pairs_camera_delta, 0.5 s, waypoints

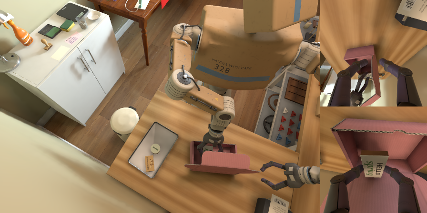R 241 242 837, -4 82 57, 100 8 -4, 45, tips 0 -31 146, 0 31 147. L 462 304 743, -46 33 82, -22 86 -46, 27, tips 0 22 146, 0 -22 146. Base. Camera 1723, -1 -43 -90

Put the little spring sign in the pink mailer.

R: position x=+8 y=+35 z=+70 rotation rx=+0.0 ry=+0.4 rz=+0.1 grip=-15 thumb thumb_x=+0 thumb_y=+11 thumb_z=-3 index index_x=+0 index_y=-17 index_z=-4 | L: position x=-1 y=+0 z=+0 rotation rx=+0.0 ry=+0.1 rz=+0.0 grip=+1 thumb thumb_x=+0 thumb_y=+0 thumb_z=+0 index index_x=+0 index_y=+0 index_z=+0 | base forward=+0 left=+0 turn_left=+0.0
